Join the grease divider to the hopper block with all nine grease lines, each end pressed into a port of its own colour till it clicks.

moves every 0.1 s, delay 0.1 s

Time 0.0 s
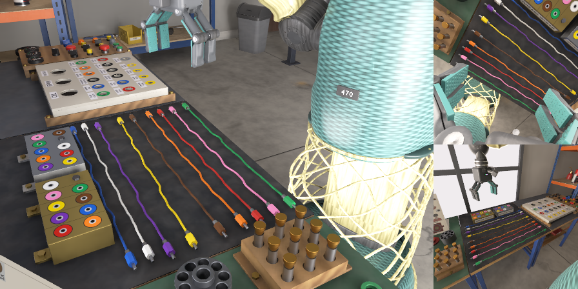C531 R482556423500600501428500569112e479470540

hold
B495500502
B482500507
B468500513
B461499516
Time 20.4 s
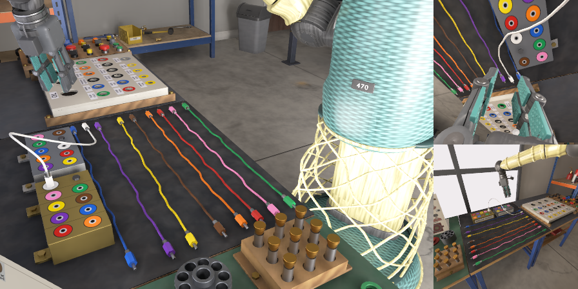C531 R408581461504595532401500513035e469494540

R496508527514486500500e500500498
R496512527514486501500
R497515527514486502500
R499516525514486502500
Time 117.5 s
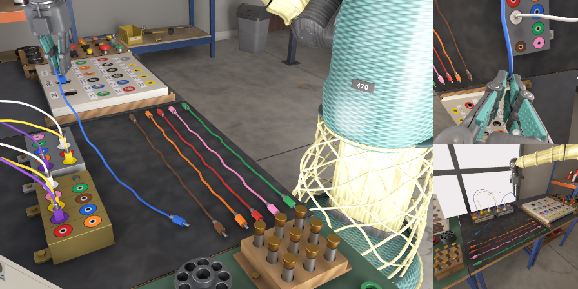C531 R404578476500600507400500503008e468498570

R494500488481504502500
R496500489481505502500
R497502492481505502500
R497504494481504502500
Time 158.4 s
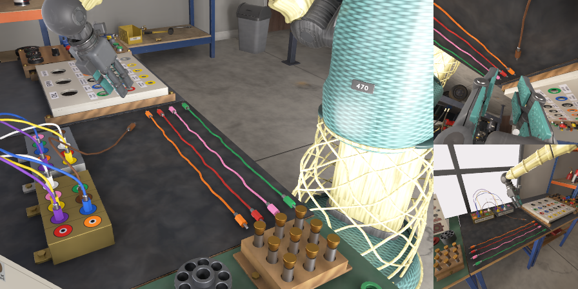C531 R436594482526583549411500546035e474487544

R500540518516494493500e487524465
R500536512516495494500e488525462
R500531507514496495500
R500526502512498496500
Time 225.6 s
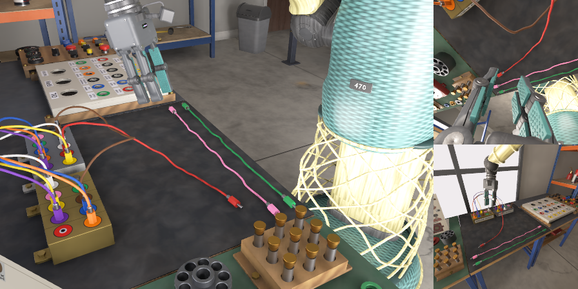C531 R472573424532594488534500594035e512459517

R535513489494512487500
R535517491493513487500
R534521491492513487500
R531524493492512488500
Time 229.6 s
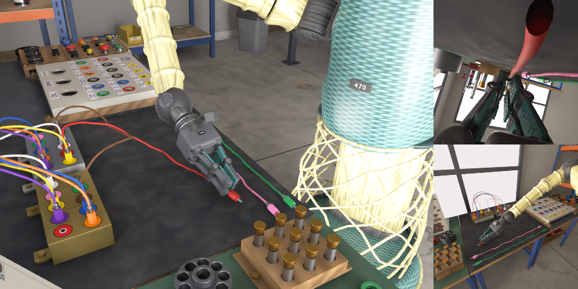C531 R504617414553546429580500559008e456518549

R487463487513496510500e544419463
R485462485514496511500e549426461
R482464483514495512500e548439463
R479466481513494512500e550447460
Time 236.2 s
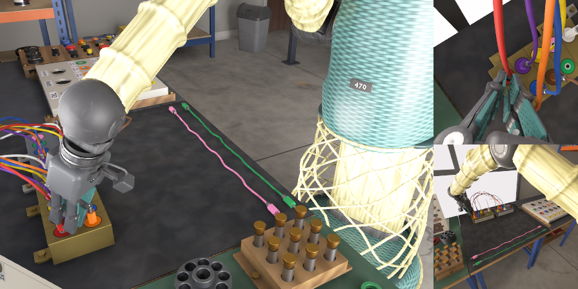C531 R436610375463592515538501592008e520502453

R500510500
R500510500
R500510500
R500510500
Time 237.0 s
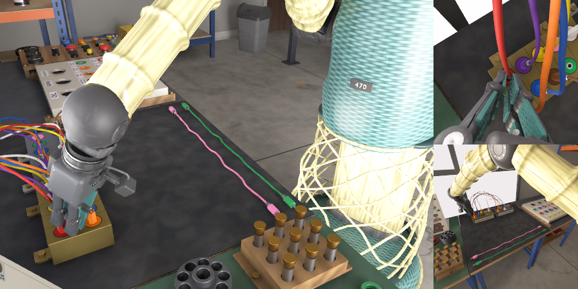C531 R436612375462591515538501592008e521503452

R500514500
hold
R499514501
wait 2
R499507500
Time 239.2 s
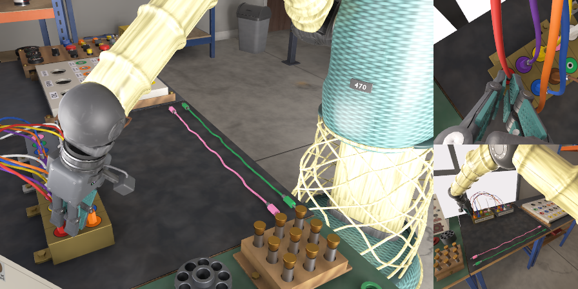C531 R436612375464592514538500593020e520502453

hold
R501497500
R503489499
R505478498
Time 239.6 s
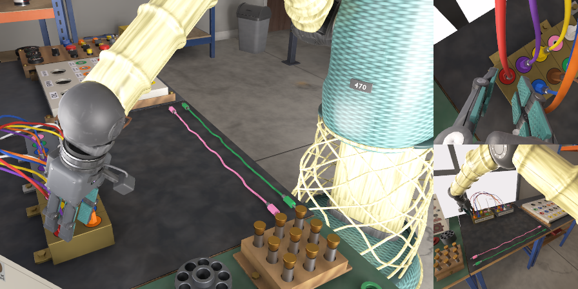C531 R436610375464592514538500593035e521501453

R508467497
R510459497
R512453496500501500500
R513449497500503500500e511480510
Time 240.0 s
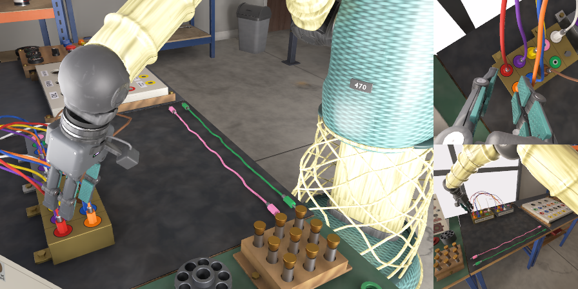C531 R440593374464592514538501592035e526494456

R516448499499505498500
R520453503498507495500
R524468507496509491500
R528483510494510488500
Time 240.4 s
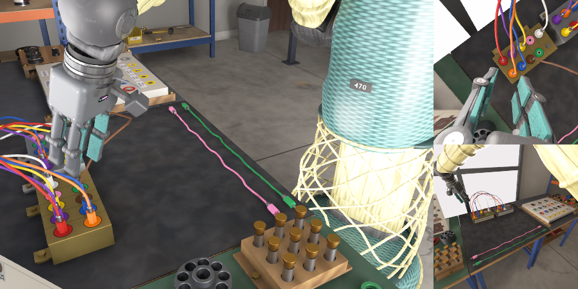C531 R449574375472595514547501588035e529484462

R530494513492510486500
R532498514491509485500
R535499515490508485500
R538500516490507485500e489475537
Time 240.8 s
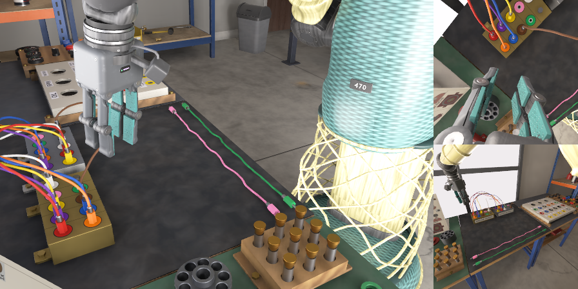C531 R462572380493600504559501581035e528474474

R540501518490507485500e489476539
R540501518489507486500e490478540
R541502518489507487500e490480541
R541503518489508487500
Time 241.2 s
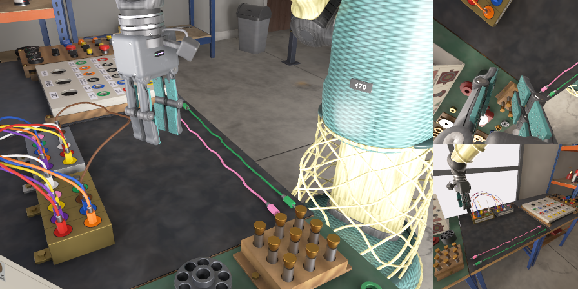C531 R480572388511599488567501574035e524464491

R541505518489508487500
R541507518488507487500
R541510518488507488500
R541515519488507488500
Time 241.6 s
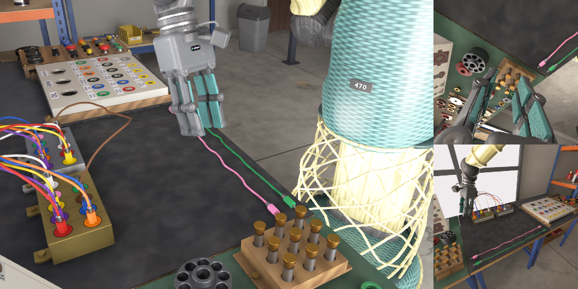C531 R497575395526592469575501566035e519458508

R540520518487507488500
R537525517487507489500
R533530517487507490500
R531534515487507490500
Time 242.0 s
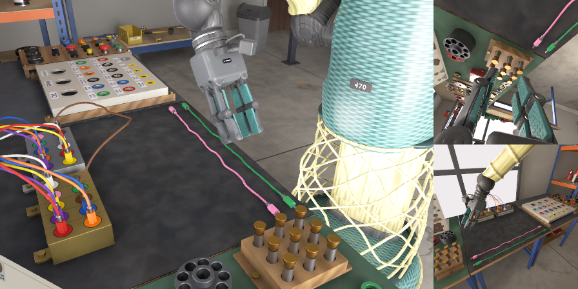C531 R513585402534579450582501558035e503463524

R527538514487506490500
R522539512487505491500
R516535510489505493500
R511530508490504494500
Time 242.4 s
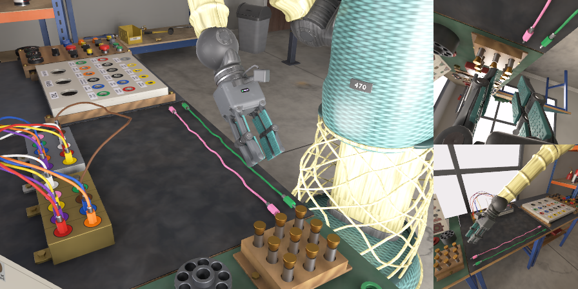C531 R523600407538564434586501551035e474488536

R510527507491503494500
R507525506491502494500
R505524505491501495500
R503522505491501495500e471574522
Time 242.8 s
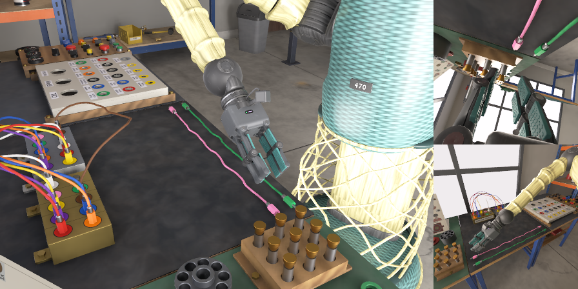C531 R526610409541552425588501548035e456519545

R502521504492501495500
R501520503492500496500
R500518502493500496500
R499513502494500497500
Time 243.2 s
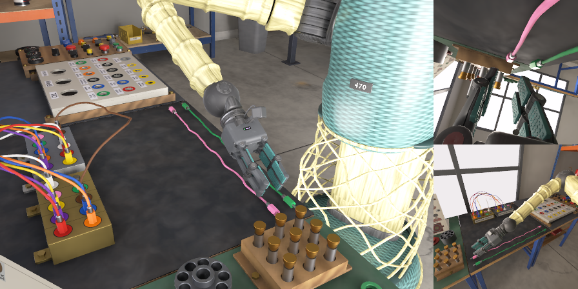C531 R526619411543541420588500547035e448546553

R500508501496500498500
hold
R500501500
hold
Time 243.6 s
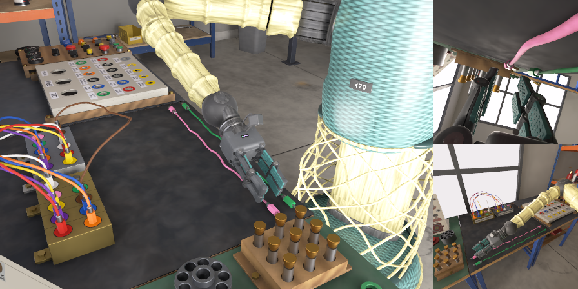C531 R526621411544537418588500547035e447554556

hold
R501500499500503500484
R501500498500505500500
R501503498500504500500
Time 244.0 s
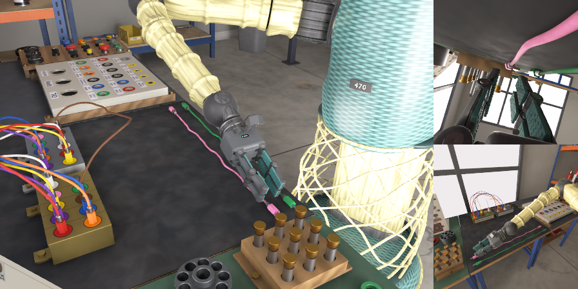C531 R526621411541537417590500544019e447555556

R501506498500503500500e499505497
R500509499e500506496
R500510500e500509498
R500509500
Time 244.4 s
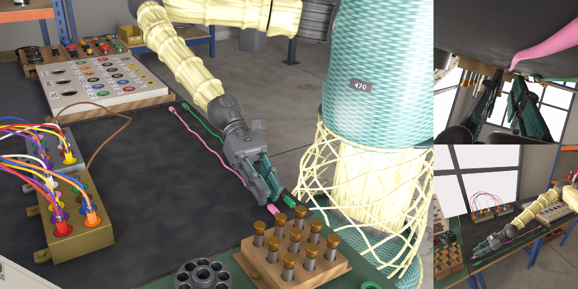C531 R526624410538537416591500542019e447558555

R500505500
R501502500
hold
hold
R501501499501500500481
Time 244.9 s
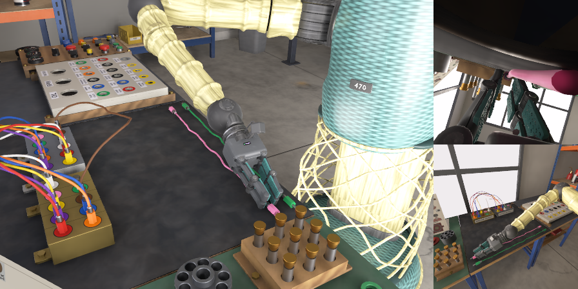C531 R526625410538537415591500542019e446559555

hold
R500501499500500500500
R500501500
R500496500501500501500
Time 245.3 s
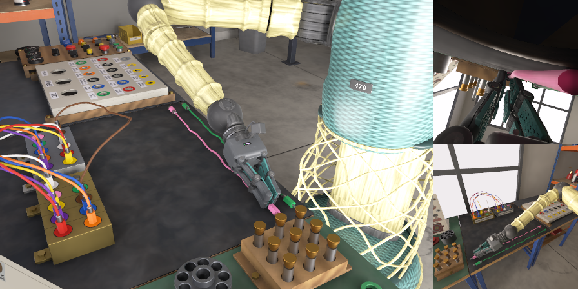C531 R526625410539537416591500542008e446560555

R499488499504500502500
R497481498506499503500
R494478498507498503500
R491478498507497503500
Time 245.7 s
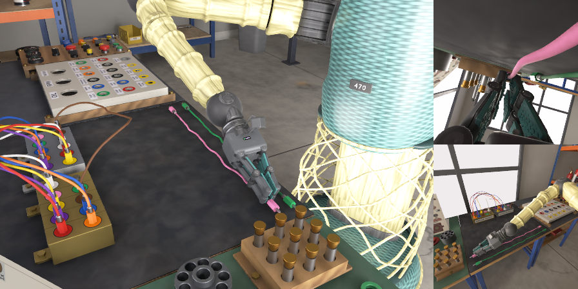C531 R525620410538543418591500542008e449541551

R490478497507496504500
R488479496508495504500
R487479496508494504500
R486479497508494505500e533431480
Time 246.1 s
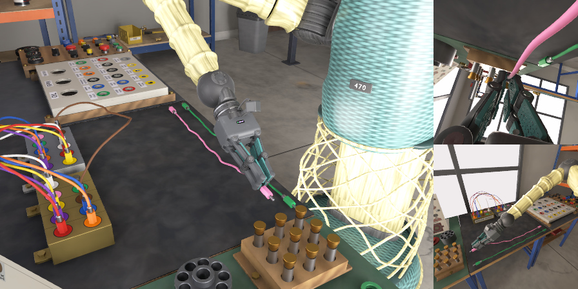C531 R520611409541553426588500548008e458515546

R481477496509492506500e543425474
R476472494511489507500e550425470
R472471493512487508500
R469472493511486509500
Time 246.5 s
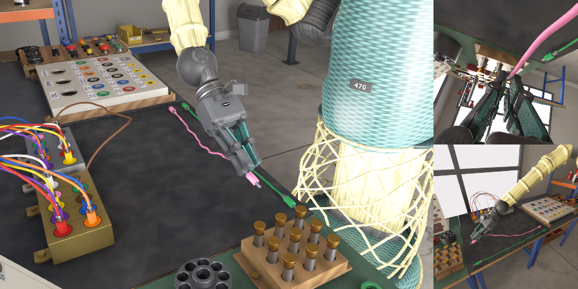C531 R511600407545566440580500560008e476486535

R467474494510486509500
R466474495509486509500
R465475495509486510500
R463476494509486510500
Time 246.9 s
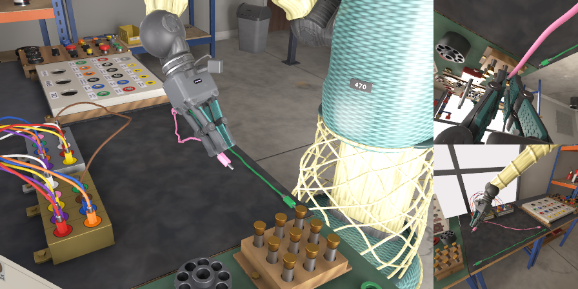C531 R496589405546579459566500575008e490473524

R463477494508486510500
R463479495507486511500e512498478
R463482496507486511500
R463485496507486512500
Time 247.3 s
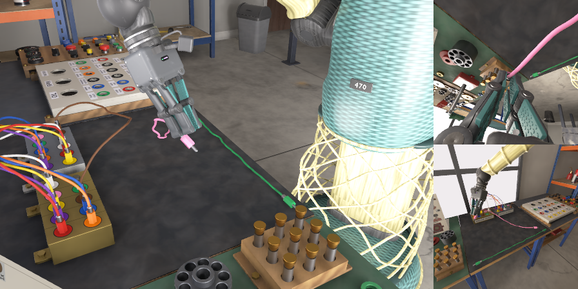C531 R480578403540589477550500587008e496472515

R463488495506486512500
R464491496505486512500
R463494497504486513500
R464498498504486513500
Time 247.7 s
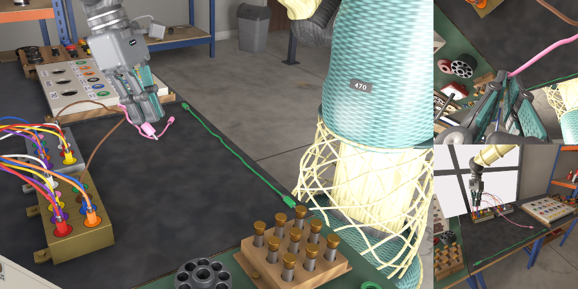C531 R464573402527596491531500595008e499473506

R465500499503485513500
R465501499503485513500e499507488
R465502500502486514500
R466502500501486514500
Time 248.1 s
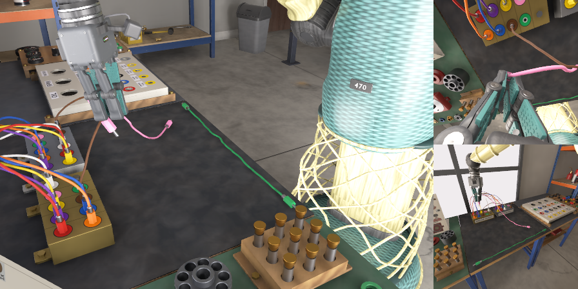C531 R449572401510599499511500599008e499475501

R469502500500485514500
R471502501500485514500
R475503502499485514500
R478503502498485513500
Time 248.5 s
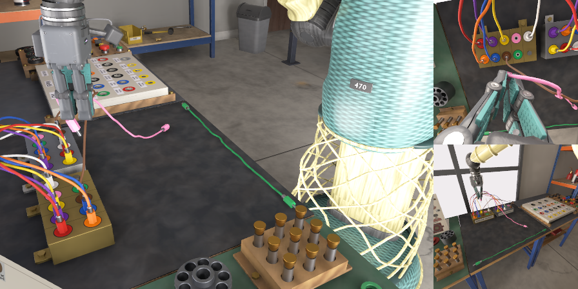C531 R435572402490600499490500599008e500475500

R480504503498485512500
R482506504497485512500
R484510504496484511500e494497516
R486514505496483509500
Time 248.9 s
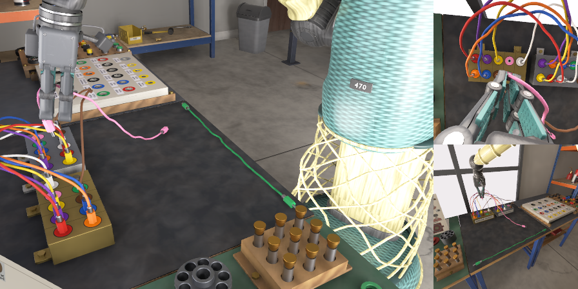C531 R427574404474596491468500595008e500473505

R488527505497483506500
R491539504498484504500
R496545502499487503500
R499544501499492501500e484516497
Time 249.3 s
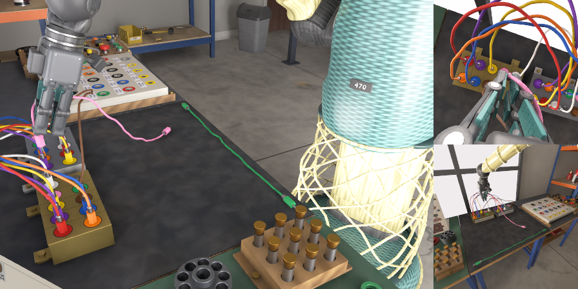C531 R422587406469593481446500584008e493477508

R501538501500496500500e487515494
R500531500e492512492
R501522500
R501514500
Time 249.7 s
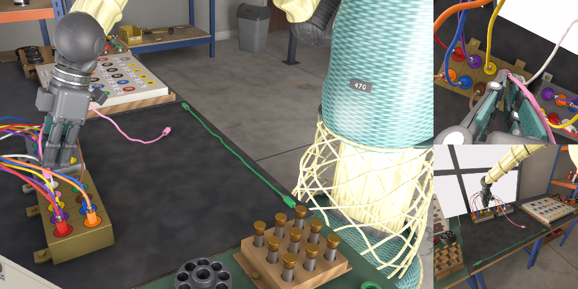C531 R422603406470593479442500581008e489483505

R501507500
hold
hold
hold
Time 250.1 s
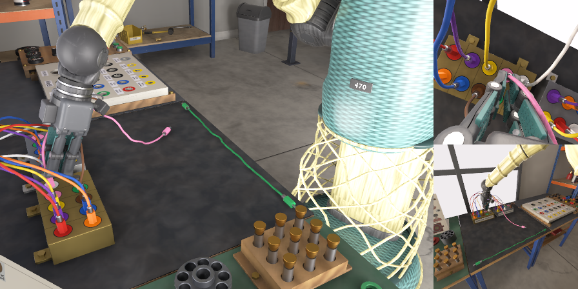C531 R422606406470593479442500581008e488483504

hold
R500501501499499500500
R500503501499499499500
R500504500
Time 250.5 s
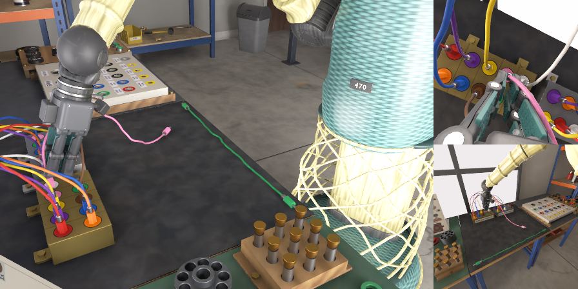C531 R422606406471593478441501581008e488484505

R500505499
R501506500
R501506500
R500504500
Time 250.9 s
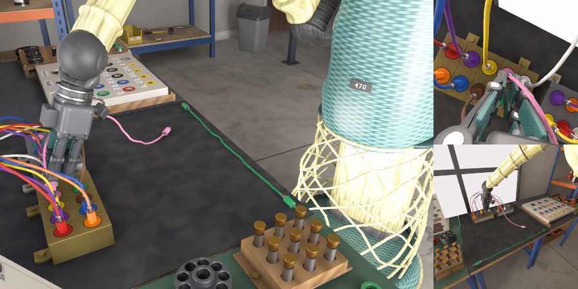C531 R422608406471593478441501581008e487485504

hold
hold
R500504500
R500507500
R500509500
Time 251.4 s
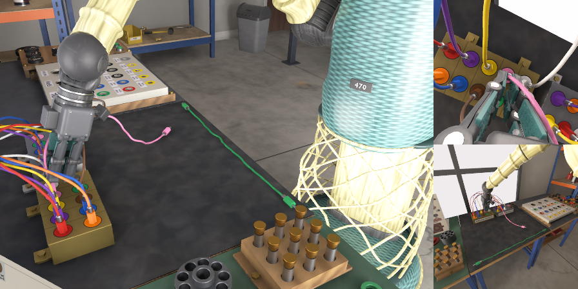C531 R422609406471593478441501581008e487485504

R500510500
R500509500
R500510500
R500510500
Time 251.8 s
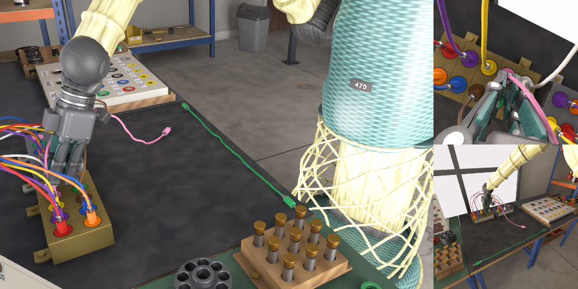C531 R422610406470593477441501581008e487485503

R500511500
R500510500
R500509500
R500510500
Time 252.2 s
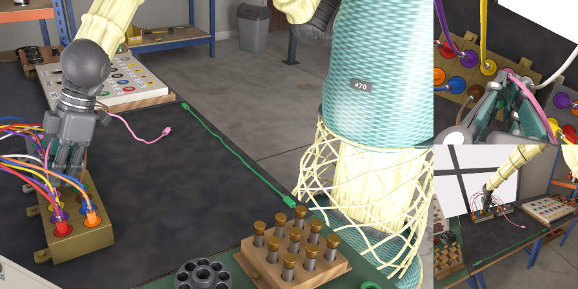C531 R422611406470592477441501581008e487486502

R500511500
R500512500
R500513500
hold
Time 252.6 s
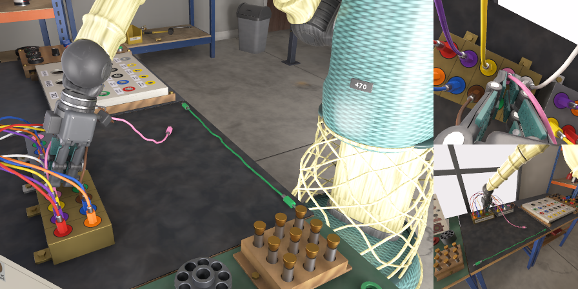C531 R422612406469592476441501581008e488485502

R500513500
hold
hold
R500507500
R500502500
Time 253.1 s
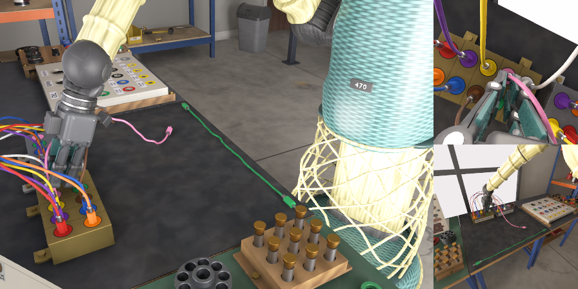C531 R422612406469592476441501581008e488485502

R500499500
R500498500
hold
R501498499
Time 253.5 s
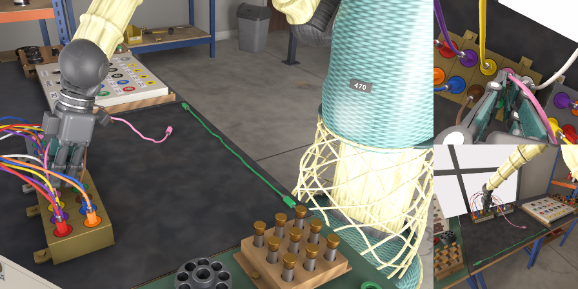C531 R422612406471593478441501581008e487486503

hold
hold
R500498500500500500527
hold
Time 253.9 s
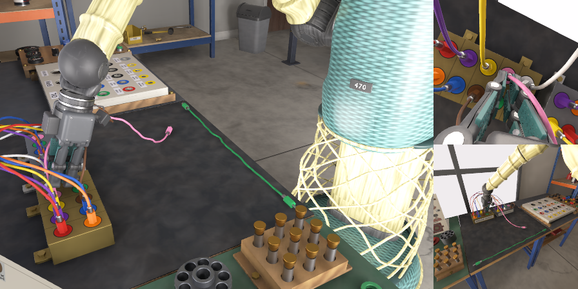C531 R422612406471593478441501581008e487486503

hold
R501500500
R501495500
R502486501e502494507
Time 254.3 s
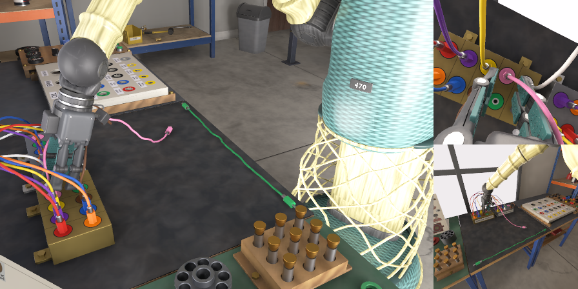C531 R422611406471593478441501581035e487485503

R503475502e504489513
R503465502e506485516
R503456502e508482519
R504449503e509481522
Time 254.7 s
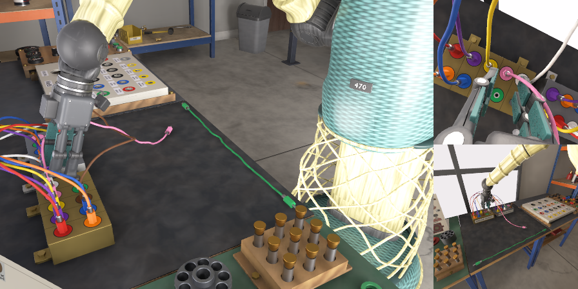C531 R423599407471593478441501581035e489479509

R505445505500498501500e509481525
R505446507500497500500
R506450511502495498500
R507455517504492496500
